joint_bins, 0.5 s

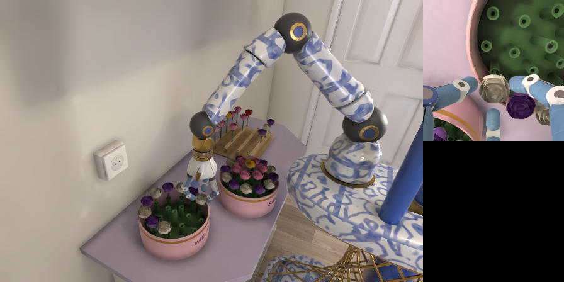R joints -19 41 22 104 -23 39 64, 439 267 135, 0 0 -100, 98 -18 0, 43, tips 0 -29 147, 26 14 147, -25 15 146. Torso joints 584. Base. Camera 96 815 725, 43 -74 -52, -86 -51 3

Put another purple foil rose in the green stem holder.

184 88 144 170 135 126 56 77 128 127 128 128 128 128 128 128 128 128 128 128 128
